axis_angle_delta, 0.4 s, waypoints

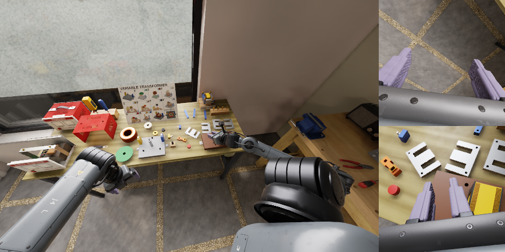R 327 -548 966, 67 -33 -66, -42 -91 3, 26. L 533 -39 1031, 1 -1 -100, -33 -94 1, 94. Base. Head -58 52. Camera 200 -64 1671, 33 -52 -79, -85 -53 0

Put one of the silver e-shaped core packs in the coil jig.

right position: 8.9 1.0 -1.7; rotation: 0.12 0.19 0.97 19.3
left position: 0.0 0.0 0.0
base: 0.0 0.0 0.0
